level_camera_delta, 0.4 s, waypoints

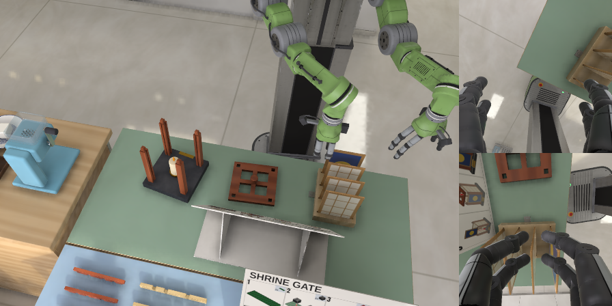R 298 1022 769, 0 100 1, 22 -1 97, 16, tips 18 -16 147, 18 16 146, -18 16 146, -18 -16 147. L 599 1021 780, 0 100 0, -97 -1 -23, 126, tips 18 74 147, 18 -74 147, -18 -74 147, -18 74 147. Base. Camera 2031, 0 80 59, 100 0 0

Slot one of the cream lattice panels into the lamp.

R499500500500500500501t500499500i500501500m500500500r500500500 L499500500 B513568500
